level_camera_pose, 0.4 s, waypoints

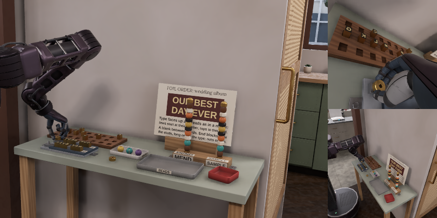R -385 429 1390, -1 100 -1, 82 1 58, 15, tips 11 26 104, 20 53 105, 5 55 105, -8 33 52, -18 33 47. Base. Camera 462, 1 21 98, 100 -5 0
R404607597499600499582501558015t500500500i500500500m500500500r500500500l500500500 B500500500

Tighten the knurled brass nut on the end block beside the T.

R404607598500600500592500460001t504518493i498491497m500490496r500500497l500501497
